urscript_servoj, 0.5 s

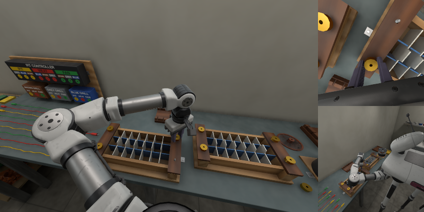R joints -66 101 79 129 75 92 -108, 601 1 957, 0 0 -100, -70 72 0, 29. Torso joints 606. Base. Camera 254 16 1409, 77 15 -63, 19 -98 0
servoj([-1.1596, 1.7596, 1.3774, 2.2556, 1.3045, 1.5989, -1.8911])
rq_move(189)
set_torso([0.606])
set_base([0.000, 0.000, 0.0000])

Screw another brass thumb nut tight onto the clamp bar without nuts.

servoj([-1.1337, 1.6496, 1.3312, 2.2532, 1.3544, 1.7084, -0.7744])
rq_move(255)
